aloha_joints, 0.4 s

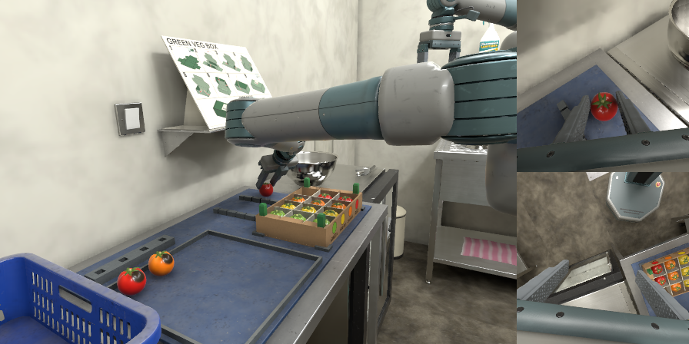R joints 124 49 -93 111 -60 103 -114, 490 -256 380, 0 0 -100, 0 100 0, 128. L joints 85 26 -103 80 -137 54 76, 868 154 57, 71 1 -71, 1 -100 0, 50. Torso joints 763. Base. Camera -189 709 405, 87 -43 -24, -46 -89 -5
[1.484, 0.452, -1.799, 1.391, -2.398, 0.949, 1.332, 0.39, 2.168, 0.849, -1.615, 1.945, -1.050, 1.795, -1.993, 1.00, 0.763, 0.000, 0.000, 0.000]

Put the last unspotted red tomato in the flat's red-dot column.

[1.546, 0.472, -1.805, 1.451, -2.346, 0.981, 1.317, 0.36, 2.176, 0.846, -1.612, 1.937, -1.042, 1.803, -1.995, 1.00, 0.758, 0.000, 0.000, 0.000]
